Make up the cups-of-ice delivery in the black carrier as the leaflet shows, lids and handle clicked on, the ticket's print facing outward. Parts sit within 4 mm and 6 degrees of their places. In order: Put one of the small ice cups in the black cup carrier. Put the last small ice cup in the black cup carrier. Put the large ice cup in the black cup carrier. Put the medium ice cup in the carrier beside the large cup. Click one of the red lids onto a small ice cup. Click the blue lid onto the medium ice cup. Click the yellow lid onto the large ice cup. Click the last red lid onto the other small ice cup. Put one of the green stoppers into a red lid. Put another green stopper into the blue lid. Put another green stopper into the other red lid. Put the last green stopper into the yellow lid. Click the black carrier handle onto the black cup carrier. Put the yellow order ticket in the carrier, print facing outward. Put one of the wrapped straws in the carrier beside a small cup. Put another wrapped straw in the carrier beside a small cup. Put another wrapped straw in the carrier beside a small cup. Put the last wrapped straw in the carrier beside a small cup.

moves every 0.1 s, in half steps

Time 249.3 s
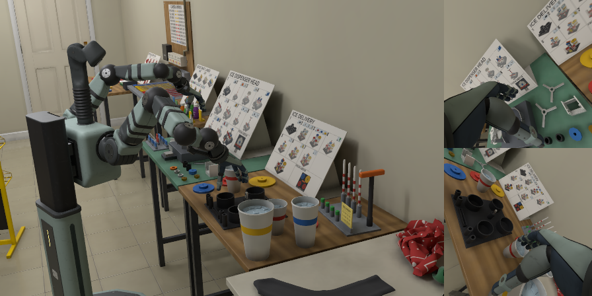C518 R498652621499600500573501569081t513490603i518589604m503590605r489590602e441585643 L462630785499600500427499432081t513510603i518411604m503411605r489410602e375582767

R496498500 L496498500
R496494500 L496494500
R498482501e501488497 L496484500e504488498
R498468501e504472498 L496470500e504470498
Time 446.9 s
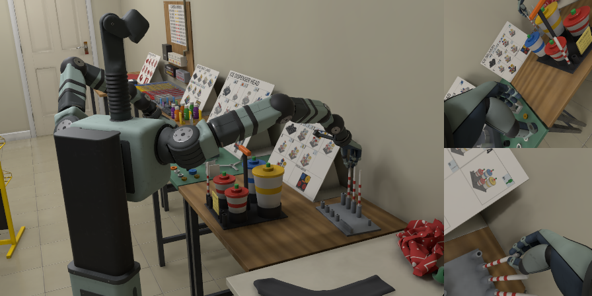C518 R607659670500600500582500558002t513533604i519547605m505548604r492534554e538588608 L439646728500600502403501474054t513494604i518428606m503427605r490427602e362563689

R496448497
R495432498r500501498
R495430498
R495424498
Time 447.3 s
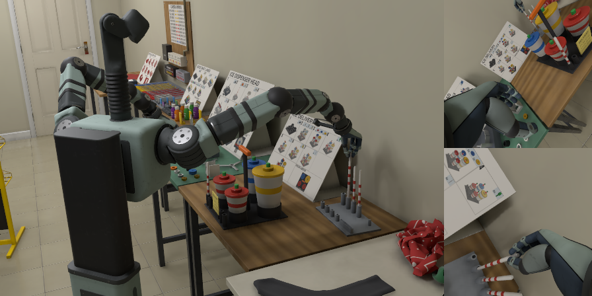C518 R607647670500600500582500558003t513533604i520547605m505548605r492535551e536582607 L439646728500600502403501474054t513494604i518428606m503427605r490427602e362563689

R496420497
R497406499
R495396498
R485390501501500502500
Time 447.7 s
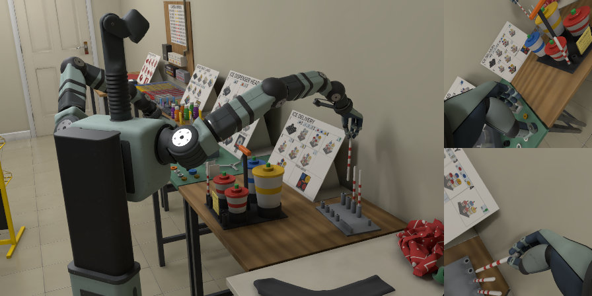C518 R607628670500600500582500558002t513533604i520547605m505548605r492535551e532574610 L440646728500600502403500474054t513494604i518428606m503427605r490427602e362563689

R473392500e472472530
R450404503
R427422506
R409440506
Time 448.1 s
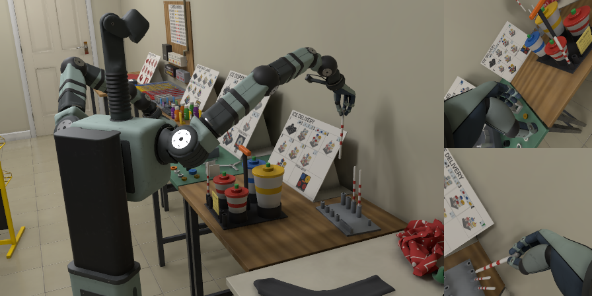C518 R598608671500600501582500558002t513533604i520547605m505548605r492535551e526565609 L439646728500600502403500474054t513494604i518428606m503427605r490427602e362563689

R395454506
R391466506497500499500
R392470508
R393472509500500500500
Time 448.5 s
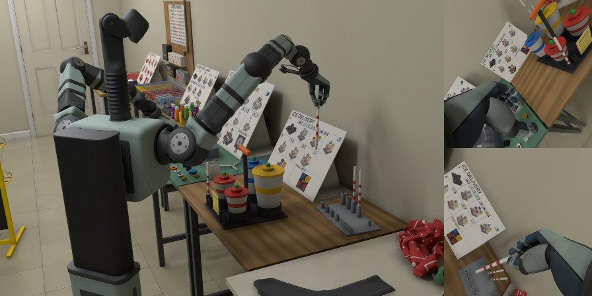C518 R576600673501600500582500557002t513533604i520547605m505548605r492535551e520555600 L439646728500600502403501474054t513494604i518428606m503427605r490427602e362563689

R393472509
R393470509
R392470508
R390470509e468476503
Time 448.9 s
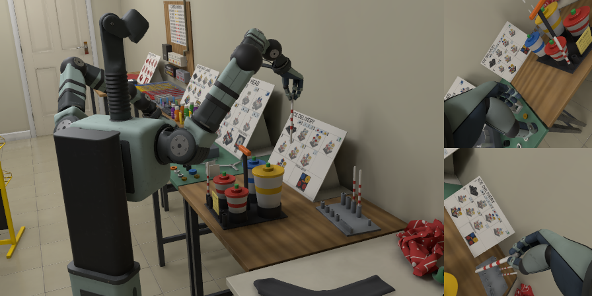C518 R553594675501600500582499557002t513533604i520547605m505548605r492535551e513548596 L439646728500600502403501474054t513494604i518428606m503427605r490427602e362563689

R393472509
R393476509
R391484510e449472510
R390494509500498500500e444472508
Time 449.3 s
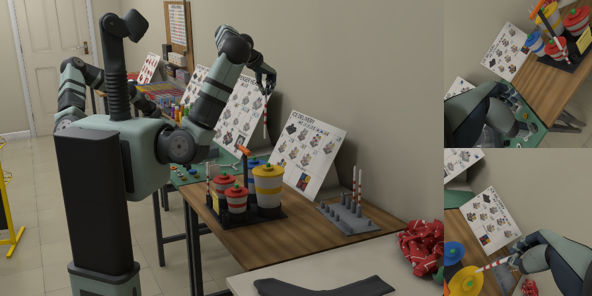C518 R530589677500600500582500557002t513533604i520547605m505548605r492535551e505542597 L439646728500600502403501474054t513494604i518428606m503427605r490427602e362563689

R390506509
R392520508
R397534509
R403546509
